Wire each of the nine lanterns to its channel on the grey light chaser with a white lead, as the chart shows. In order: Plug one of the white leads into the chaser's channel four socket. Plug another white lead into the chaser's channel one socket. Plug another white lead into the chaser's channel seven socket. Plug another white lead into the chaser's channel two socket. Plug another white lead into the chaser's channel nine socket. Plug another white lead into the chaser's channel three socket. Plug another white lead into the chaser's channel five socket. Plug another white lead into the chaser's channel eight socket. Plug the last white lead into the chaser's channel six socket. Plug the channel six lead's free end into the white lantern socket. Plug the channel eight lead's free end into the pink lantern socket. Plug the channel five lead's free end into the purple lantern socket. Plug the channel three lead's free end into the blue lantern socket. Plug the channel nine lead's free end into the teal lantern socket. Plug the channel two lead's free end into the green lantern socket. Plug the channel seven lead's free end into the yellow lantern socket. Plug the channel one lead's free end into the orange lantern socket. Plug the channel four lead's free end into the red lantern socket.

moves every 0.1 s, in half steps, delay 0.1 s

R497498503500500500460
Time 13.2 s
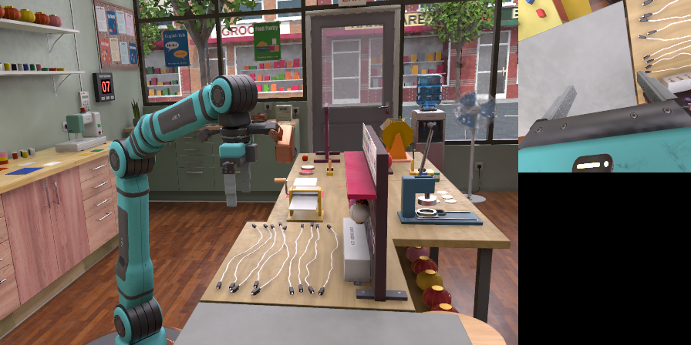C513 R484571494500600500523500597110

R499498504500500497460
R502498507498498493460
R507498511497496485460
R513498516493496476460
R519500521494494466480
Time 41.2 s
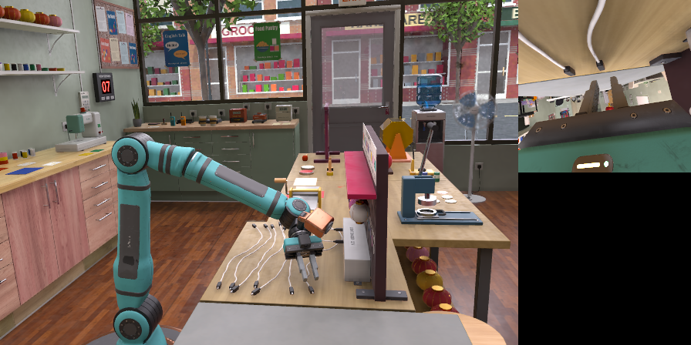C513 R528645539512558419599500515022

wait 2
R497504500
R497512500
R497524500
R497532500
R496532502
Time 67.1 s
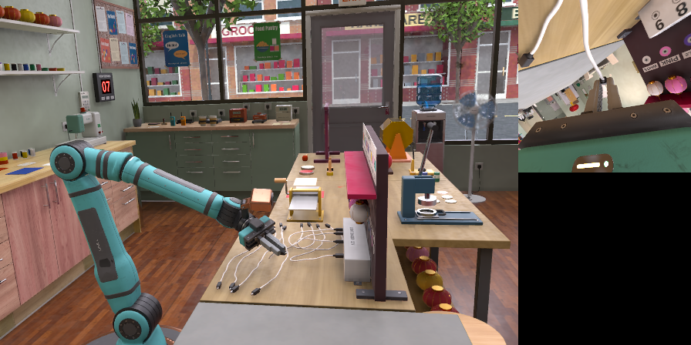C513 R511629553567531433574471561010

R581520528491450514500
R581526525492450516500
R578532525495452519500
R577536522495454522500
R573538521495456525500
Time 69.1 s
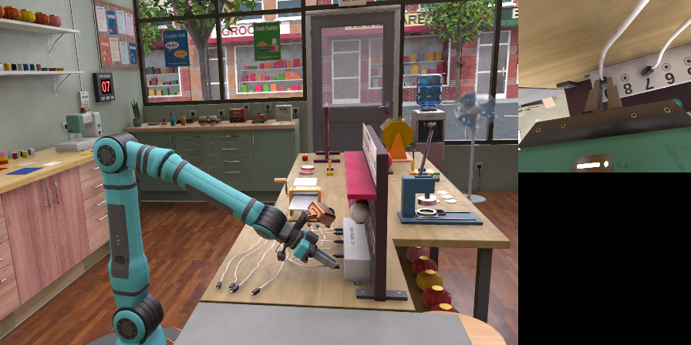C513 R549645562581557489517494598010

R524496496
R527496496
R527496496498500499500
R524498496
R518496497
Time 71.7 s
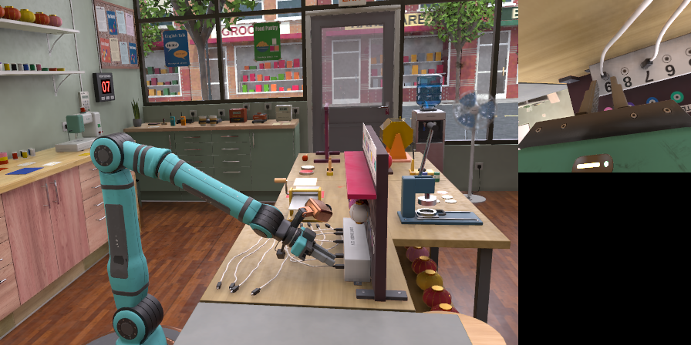C513 R547642562584552484523492597022

R445478494506540474500
R441482490506542477500
R438484488508544478500
R436486486508546481500
R435490485507548482500
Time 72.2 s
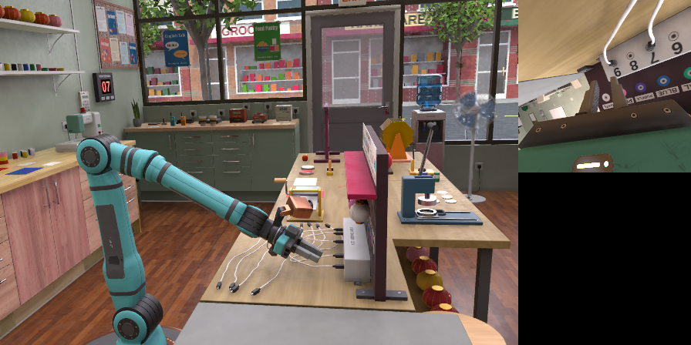C513 R537638560585539464546482587022

R436490484507548485500
R436494484507548488500
R437494482508548491500
R437496482508550494500
R438496480508550496500
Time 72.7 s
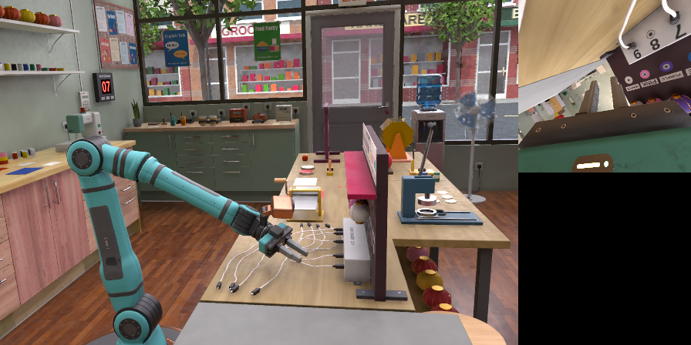C513 R524636557572533439569471567022

R440498482510550500500
R443500481510550500500
R446502481510550503500
R448502481511550506500
R448504481512550507500
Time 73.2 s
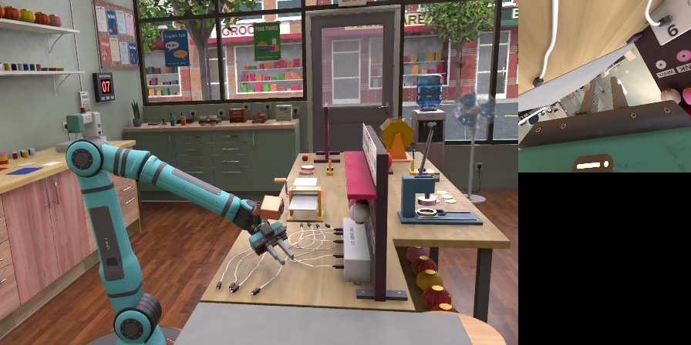C513 R512636553548537421587467537022

R451504481512548510500
R454506480511548512500
R456508482513548513500
R458508481511548515500
R461510481513548516500
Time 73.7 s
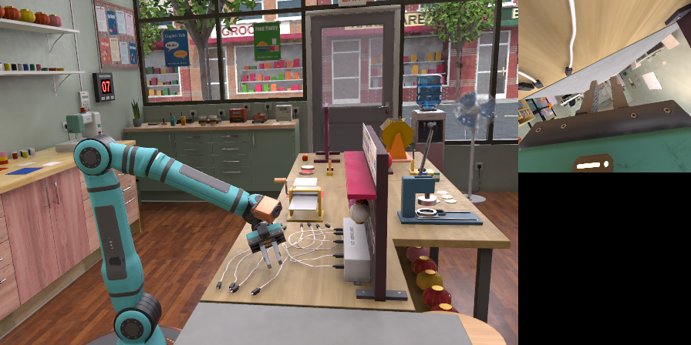C513 R503638549518546413596471504022

R464510481513546516500
R467514481513546516500
R468514482513546519500
R473514483513546519500
R476514482515544520500
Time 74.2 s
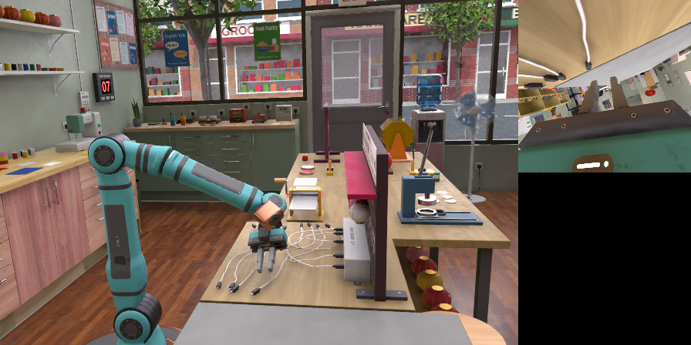C513 R495641546484554417594483471022

R478514482513540519500
R478514482513532516500
R478512482510526513500
R480510483
R485506487
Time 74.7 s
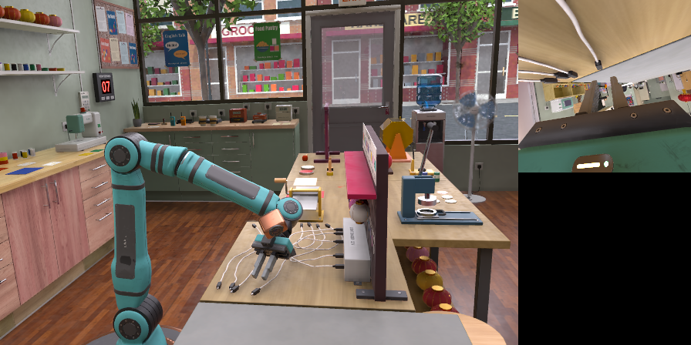C513 R491644542458558430584498447022

R489502491502504501500
hold
hold
hold
hold
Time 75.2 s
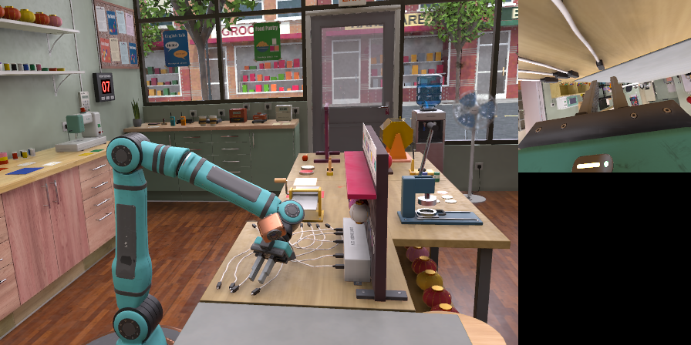C513 R489645540454558433582500443022

R499506502
R499514502
R499526502499502502500
R497532503
R496532502499504502500
R496526502
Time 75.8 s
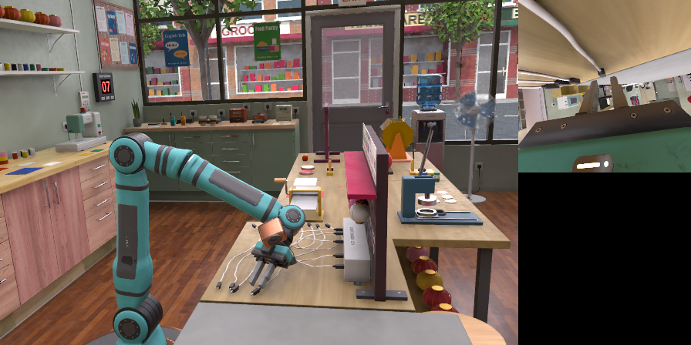C513 R489649540453557433582500442022

R497516500
hold
hold
hold
hold
R499498502501500498478
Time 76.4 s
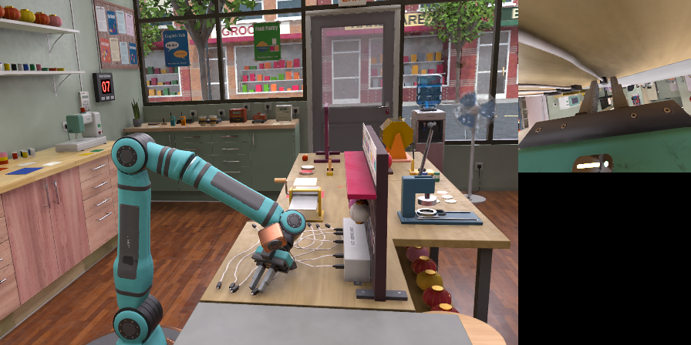C513 R489652540452557433581500441022

hold
hold
hold
R497494500498500499500
R497490500
R499480502499496494500
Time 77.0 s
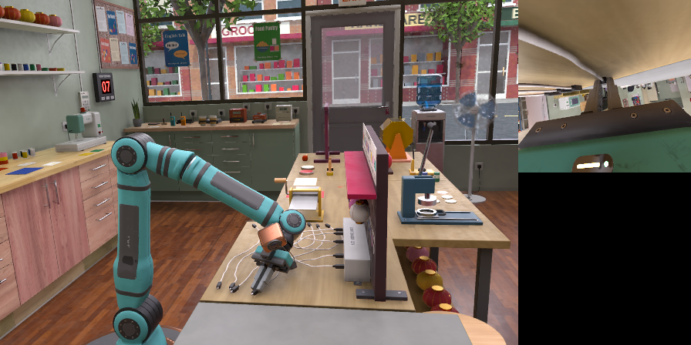C513 R489652541452557434581500441010

R502466504500490490500
R504452508501480486500
R509438515502472481500
R514432524504464480500
R523430535502458478500
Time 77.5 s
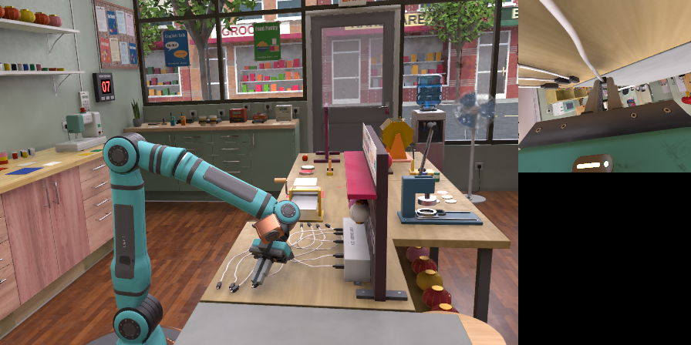C513 R490646542462561430586495449010

R528434544504452480500
R536440553501450483500
R540448561501450486500
R545456568500450487500
R548462571499448489500
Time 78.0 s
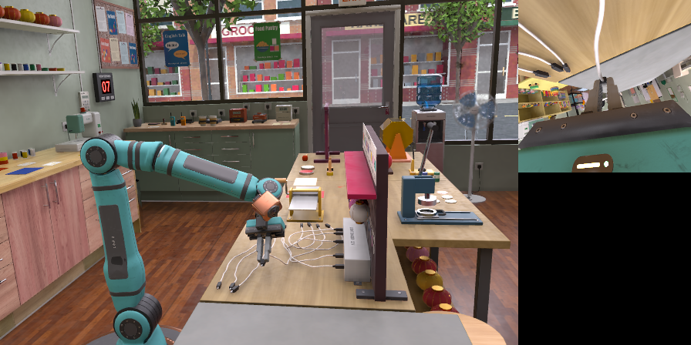C513 R495634549490565424595485474010

R551468573499448492500
R553474577498448493500
R555478579498448496500
R556484580495448496500
R556488583496448499500
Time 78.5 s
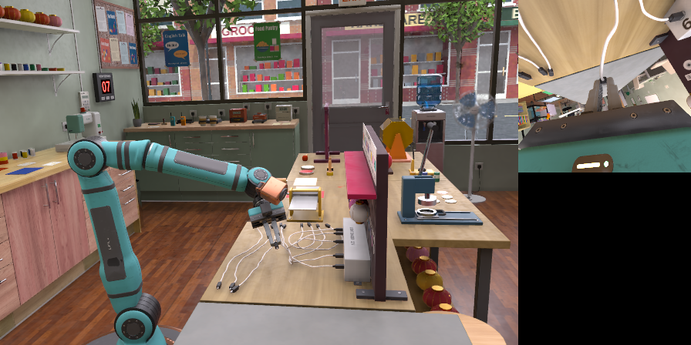C513 R506627565523563426597479512010

R559492585493448499500
R559494585493448499500
R561500586492448501500
R563504588492448501500
R565508587490448502500
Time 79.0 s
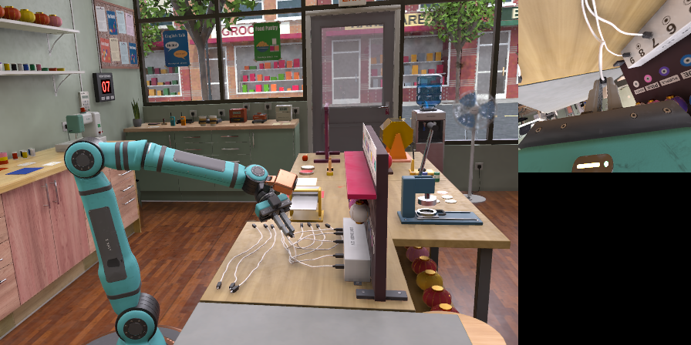C513 R518625582548560436586480547010

R568510590490448502500
R568516590489448504500
R570520591489448504500
R571526590488450505500
R574532589486450504500
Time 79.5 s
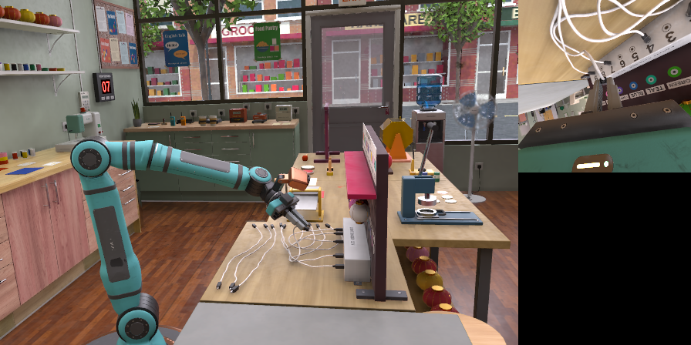C513 R532628600567557452565487575010

R576542583485450506500
R577552579485450506500
R576560568486452507500
R571564556486456507500
R564558539488462505500
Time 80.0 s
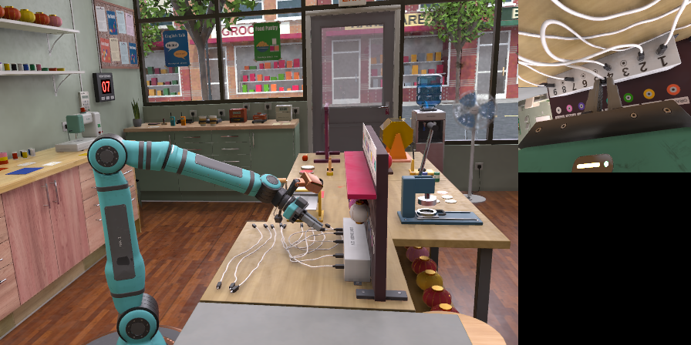C513 R548636617577556471536498593010

R552548522491472505500
R538532511493482502500
R526516503
R514504499
R507500498500498500500
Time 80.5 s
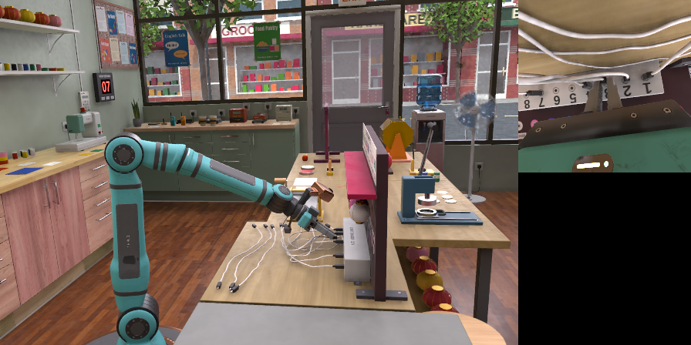C513 R558646622580557482518506598010

hold
hold
hold
hold
hold
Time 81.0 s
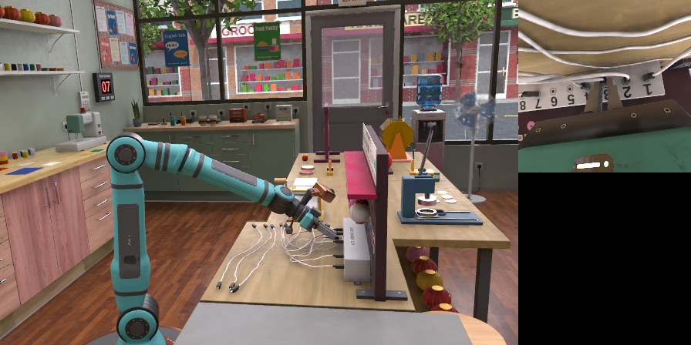C513 R559646622580557483517506598010

hold
hold
hold
hold
hold
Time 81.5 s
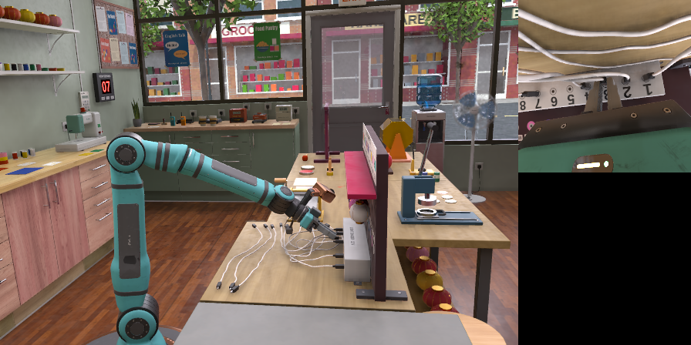C513 R559646622580557483517506598010

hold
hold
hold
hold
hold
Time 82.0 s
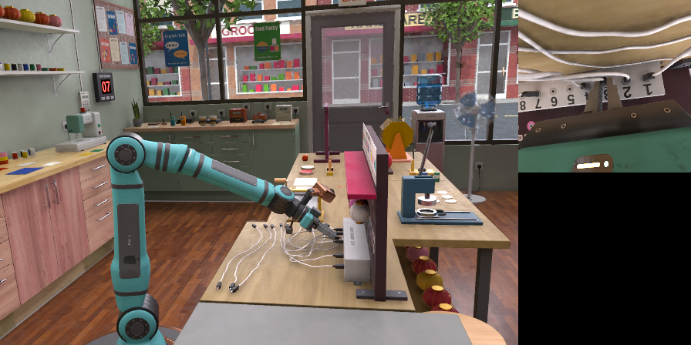C513 R559646622580557483517506598010

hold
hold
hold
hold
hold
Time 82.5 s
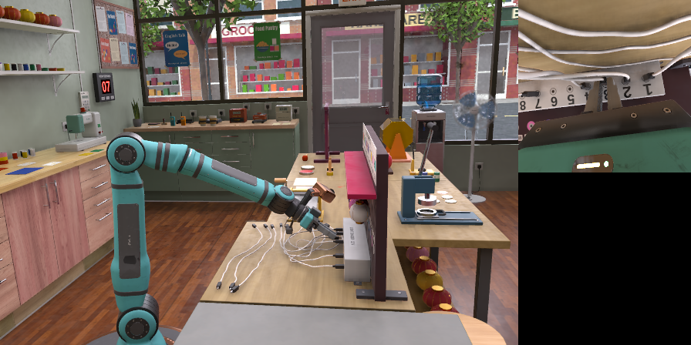C513 R559646622580557483517506598010

R501496498
R504496498
R511496496
R517496496
R524496493
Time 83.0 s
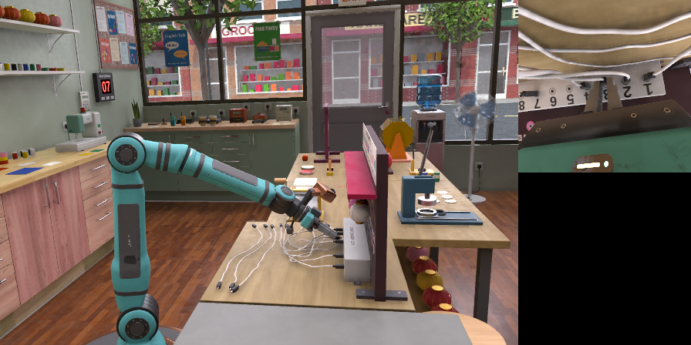C513 R560646622580557483517506598010

R526496493
R529498493
R525500495
R522500495
hold
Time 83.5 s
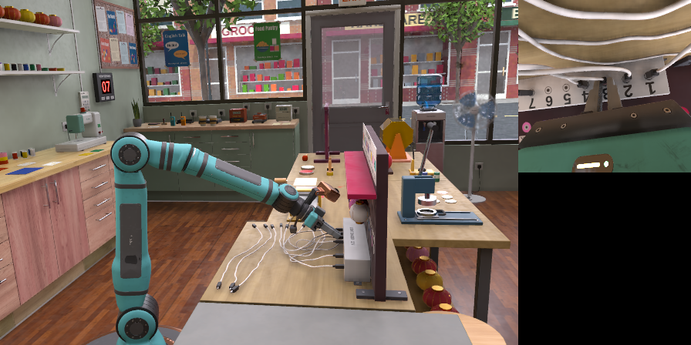C513 R563645621580558483517506598010

hold
hold
hold
hold
hold
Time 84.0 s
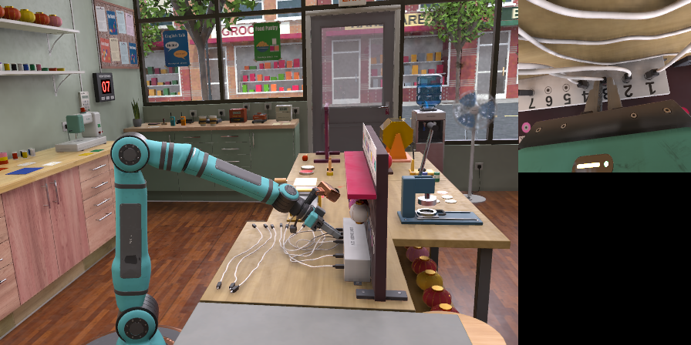C513 R563645621579559483517506598010

R507500498
R498500499
R497500500
hold
hold
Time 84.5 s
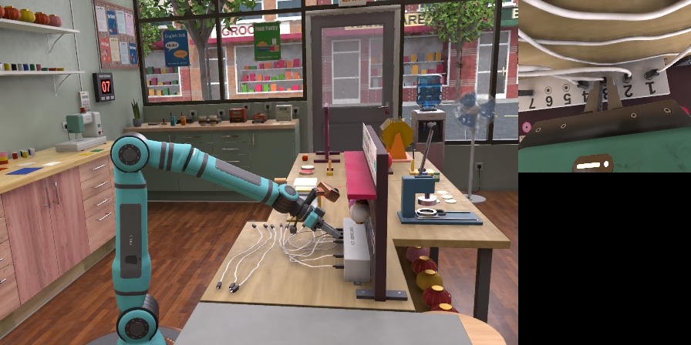C513 R563645621580557483517506598010

R498500499500500500512
hold
hold
hold
R496496499
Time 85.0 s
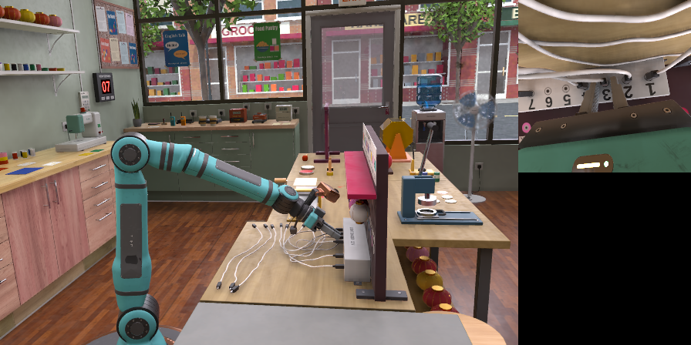C513 R563646621580557483517506598022

R493494499501500498500
R487490500
R474482500501504498500
R457476496504508498500
R435468485507516498500
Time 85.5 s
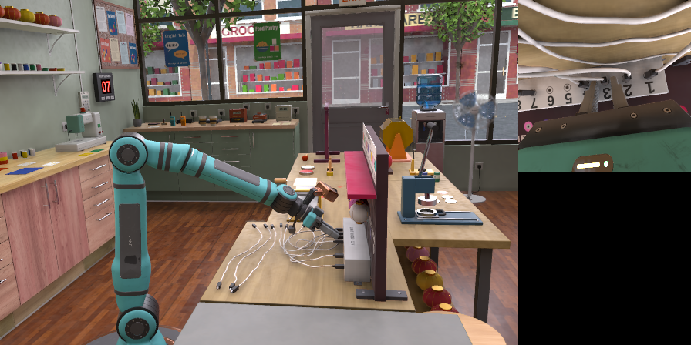C513 R561645621580557483517505598022

R412466472507526498500
R396468453508536499500
R383472438510544500500
R380478425510548500500
R378482418510550500500
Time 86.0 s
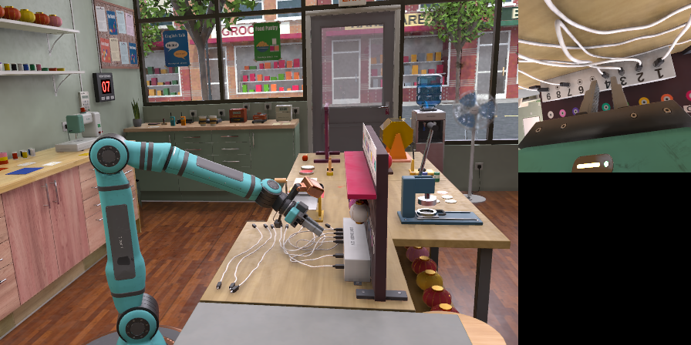C513 R544639615577557472535500594022

R381486415508552499500
R382490413508552499500
R388494413507554501500
R391496413506554499500
R395498414504554501500
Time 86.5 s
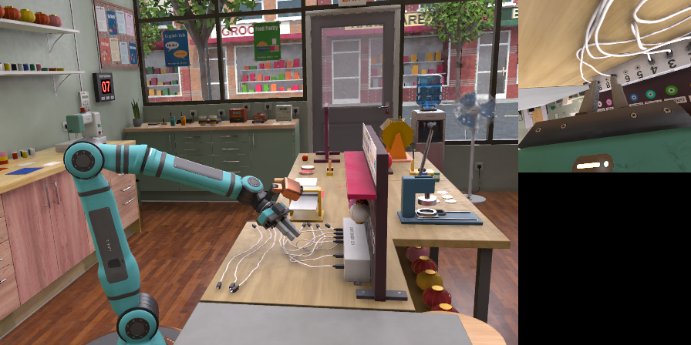C513 R521637598564560451565494576022

R396498415503554500500
R400500417503554500500
R403502420502554501500
R405504420500554500500
R409506422499554502500
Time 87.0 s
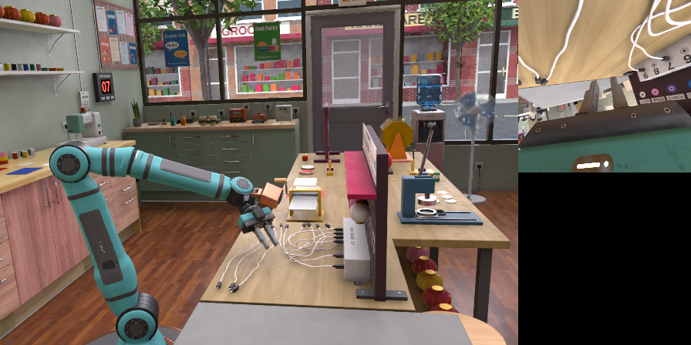C513 R501637581542561433588491547022

R413508423497554503500
R416510426497554503500
R422512428496552505500
R426516429495552506500
R434520433495552509500
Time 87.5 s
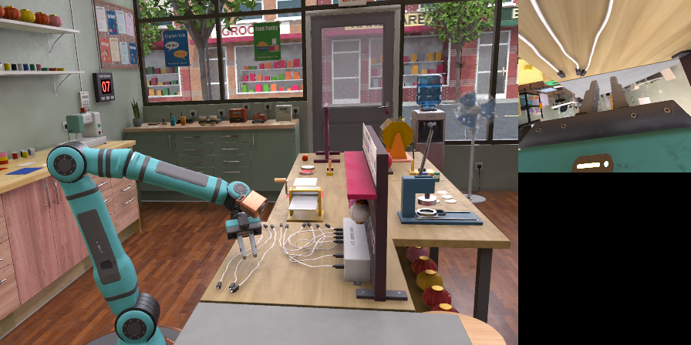C513 R484639566515561422599492513022

R441522436494550511500
R452524442494542511500
R463522451494532511500
R475516461496522507500
R484512472
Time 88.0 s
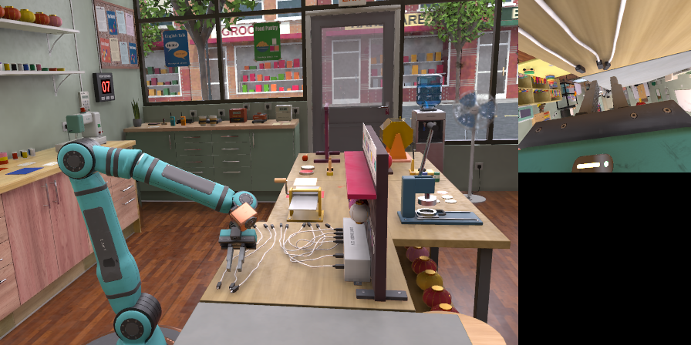C513 R472643554487558420598498482022

R490504484
R494502492
hold
hold
hold
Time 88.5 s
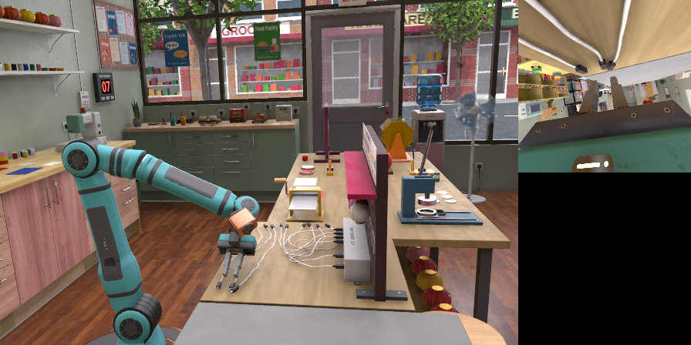C513 R470645550481557420597500477022

R498502499
R498508499500502500500
R497516500
R499522502
R499524502500502500500
R499522502
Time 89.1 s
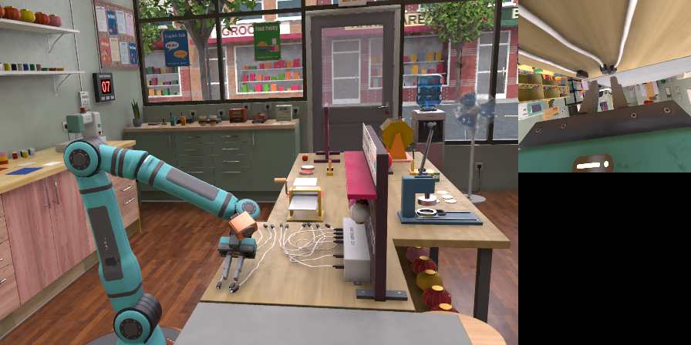C513 R470648550480557421597500476022

R496516502500502500500
R493510502
R487506503
R486506504
R486504504
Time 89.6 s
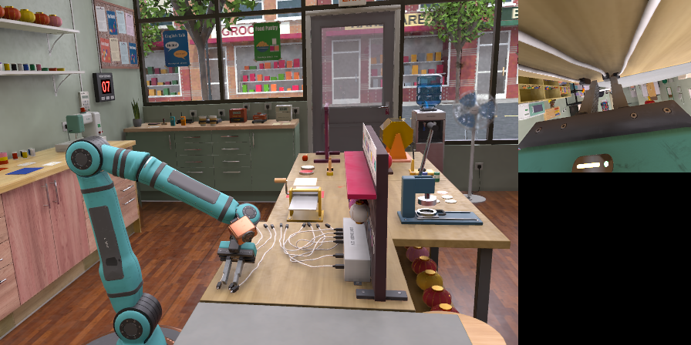C513 R469651550479557421597500475022

R490504502
hold
hold
R497500500
hold
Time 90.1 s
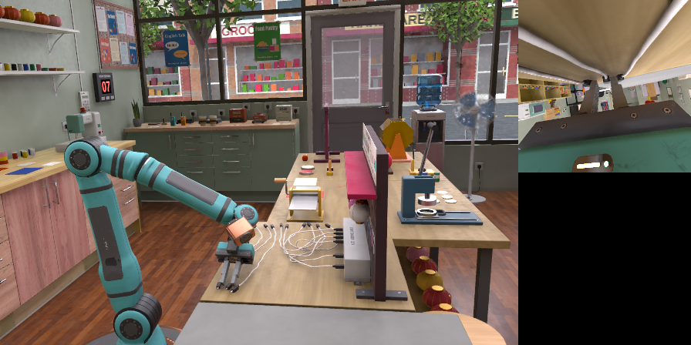C513 R468652551479557421597500475022

hold
hold
hold
R499498502500500500478
hold
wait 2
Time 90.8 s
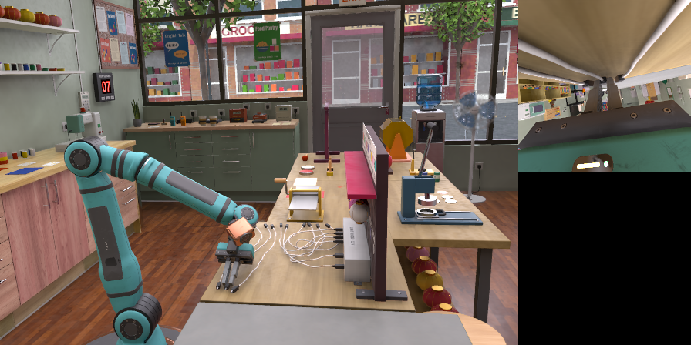C513 R468652551479557421597500475010

R498494499
R498490499500500497500
R500480500499496494500
R502466501500490490500
R505448504501482486500
R512430507502474481500
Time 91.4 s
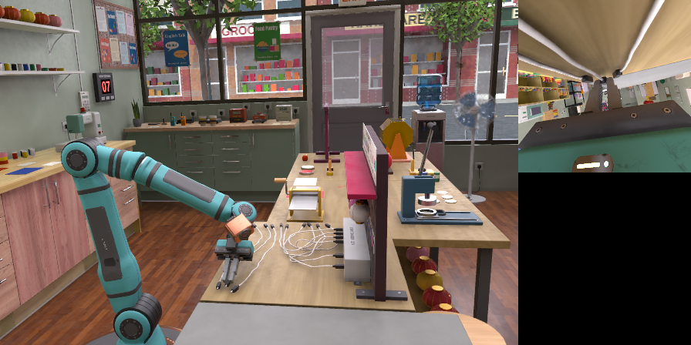C513 R468649551484558420597497478010

R523420513502466478500
R535414521501458480500
R548418529498454483500
R561426540499452486500
R572438548496450489500
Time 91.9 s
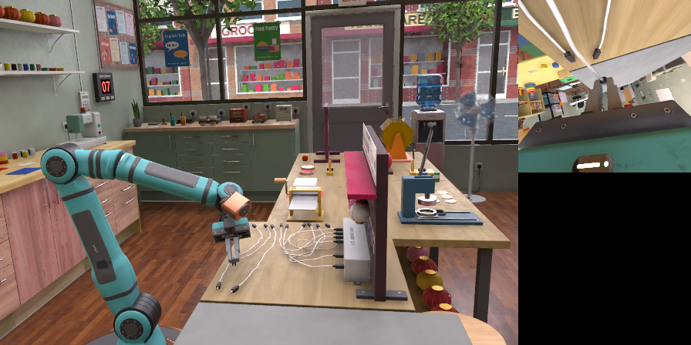C513 R475634554511559420599485503010

R579448555495450493500
R585458560494448498500
R590468564493448502500
R593478566492448504500
R596486569491450505500
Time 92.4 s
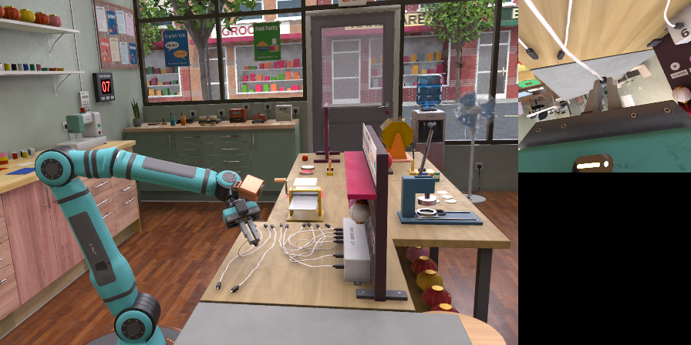C513 R491624565539556427591484537010

R598494570491450505500
R601500570489450507500
R602506571488450508500
R604512572487452510500
R605520571487452510500
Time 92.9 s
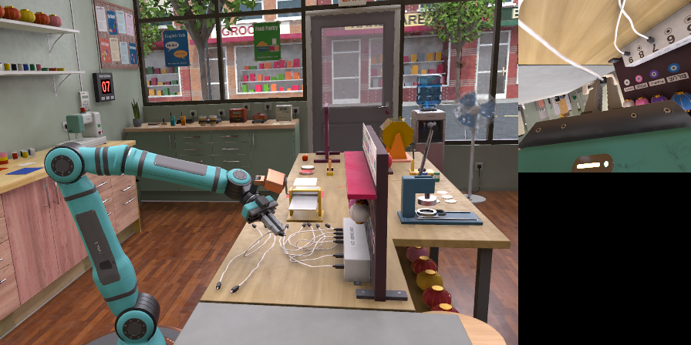C513 R511624579559553440574492567010

R605526571484452510500
R606532569484452510500
R607540568484452510500
R606550564484454513500
R604562557484454513500
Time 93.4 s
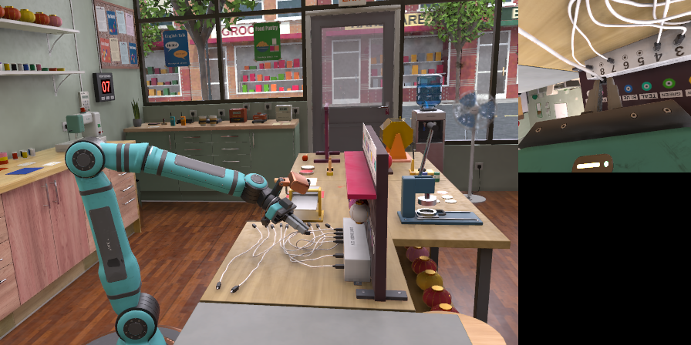C513 R533630593572553456549506587010

R596566548484456513500
R586568537485460511500
R573560524487466510500
R557548513491474508500
R540532505493484505500
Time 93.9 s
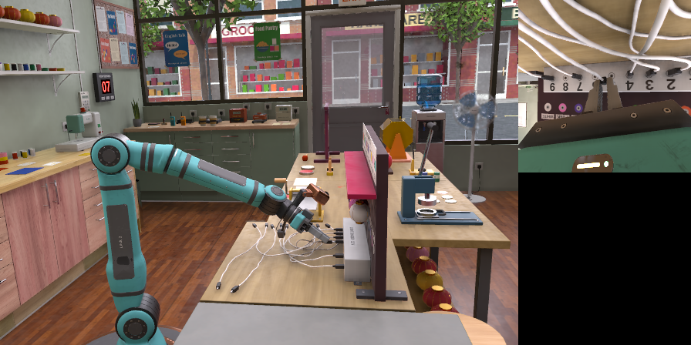C513 R551642601578555471522519596010

R524516502
R514506499499496502500
hold
hold
hold
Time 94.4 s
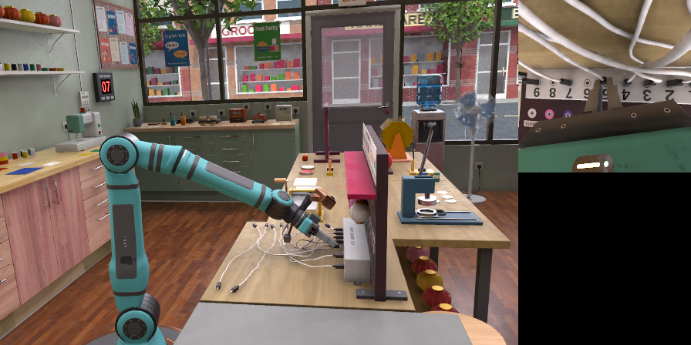C513 R556646602578556474517521596010

hold
R500496500
R504496498
R510496498
R518496497
R522496495
R525496495
